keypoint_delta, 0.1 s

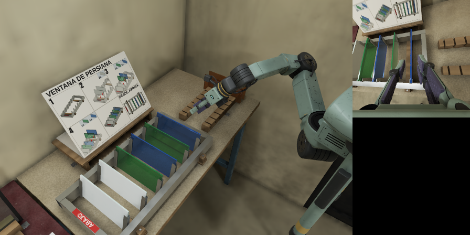R 95 673 812, -60 78 19, 57 25 78, 30. Camera 890, 1 67 75, 100 -2 0

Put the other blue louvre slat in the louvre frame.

R509493494502502500502502500
